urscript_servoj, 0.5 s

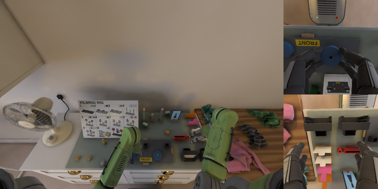R joints 30 -30 80 59 125 141 5, 401 -384 156, 0 0 -100, 0 100 0, 126, tips 18 -74 147, 18 74 147, -18 74 147, -18 -74 147. L joints -29 -21 33 100 122 145 61, 349 50 76, 0 0 -100, 0 100 0, 37, tips 18 27 146, 18 -26 146, -18 -26 146, -18 26 146. Torso joints 779. Base. Camera 115 -1 830, 72 0 -70, 0 -100 0
servoj([0.5293, -0.5201, 1.4021, 1.0312, 2.1902, 2.4618, 0.0869]) # right
rq_move(0) # right
set_thumb([0.018, -0.074, 0.147]) # right
set_index([0.018, 0.074, 0.147]) # right
set_middle([-0.018, 0.074, 0.147]) # right
set_ring([-0.018, -0.074, 0.147]) # right
servoj([-0.5051, -0.3724, 0.5688, 1.7460, 2.1334, 2.5261, 1.0666]) # left
rq_move(180) # left
set_thumb([0.018, 0.027, 0.146]) # left
set_index([0.018, -0.026, 0.146]) # left
set_middle([-0.018, -0.026, 0.146]) # left
set_ring([-0.018, 0.026, 0.146]) # left
set_torso([0.779])
set_base([0.000, 0.000, 0.0000])

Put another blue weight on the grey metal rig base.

servoj([0.5303, -0.5224, 1.4030, 1.0330, 2.1904, 2.4618, 0.0861]) # right
servoj([-0.5034, -0.3654, 0.5391, 1.7538, 2.1631, 2.4883, 1.0953]) # left
rq_move(211) # left
set_thumb([0.018, 0.015, 0.142]) # left
set_index([0.018, -0.010, 0.141]) # left
set_middle([-0.018, -0.010, 0.141]) # left
set_ring([-0.018, 0.010, 0.141]) # left
